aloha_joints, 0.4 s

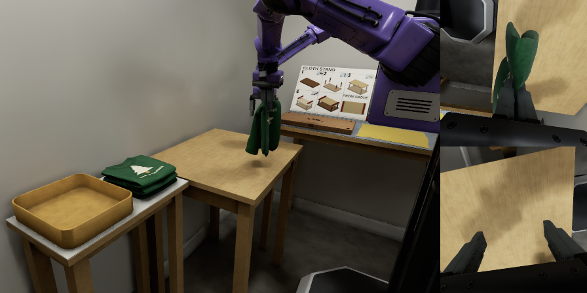R joints 121 28 32 89 -38 -63 -38, 550 -230 871, 0 0 -100, -100 0 0, 94. L joints 119 21 62 103 -42 -68 -3, 453 -7 963, 0 -21 -98, 100 0 0, 8. Torso joints 734. Base. Camera 127 920 1149, 46 -82 -34, -87 -50 4
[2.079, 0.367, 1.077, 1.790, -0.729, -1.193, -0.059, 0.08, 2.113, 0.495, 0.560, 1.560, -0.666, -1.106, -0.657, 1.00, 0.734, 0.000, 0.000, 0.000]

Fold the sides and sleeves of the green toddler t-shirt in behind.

[2.092, 0.371, 1.068, 1.794, -0.728, -1.186, -0.032, 0.13, 2.113, 0.495, 0.560, 1.561, -0.667, -1.105, -0.657, 1.00, 0.734, 0.000, 0.000, 0.000]
